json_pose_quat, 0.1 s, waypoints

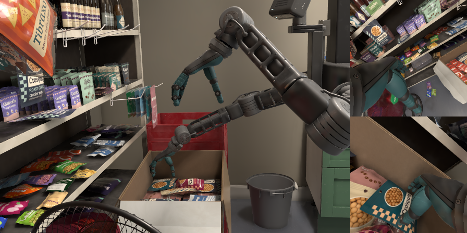R 705 -422 488, 0 0 -100, 100 -10 0, 85, tips 15 -3 125, 21 97 126, 4 96 126, -13 98 122. L 500 332 981, 0 0 -100, -100 0 0, 96, tips 15 12 123, 21 -106 124, 4 -106 125, -13 -107 122. Base. Camera 475 1376 1159, 8 -97 -21, -100 -8 -5
{"right": {"position": [0.705, -0.422, 0.488], "rotation": [0.002, -0.741, -0.672, 0.001], "gripper": 0.085, "thumb": [0.015, -0.003, 0.125], "index": [0.021, 0.097, 0.126], "middle": [0.004, 0.096, 0.126], "ring": [-0.013, 0.098, 0.122]}, "left": {"position": [0.500, 0.332, 0.981], "rotation": [0.000, 0.708, -0.707, 0.000], "gripper": 0.096, "thumb": [0.015, 0.012, 0.123], "index": [0.021, -0.106, 0.124], "middle": [0.004, -0.106, 0.125], "ring": [-0.013, -0.107, 0.122]}, "base": [0.000, 0.000, 0.000]}

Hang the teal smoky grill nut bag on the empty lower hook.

{"right": {"position": [0.706, -0.422, 0.470], "rotation": [0.002, -0.744, -0.668, 0.002], "gripper": 0.086, "index": [0.020, 0.097, 0.125], "middle": [0.003, 0.097, 0.125]}, "base": [0.000, -0.001, 0.001]}
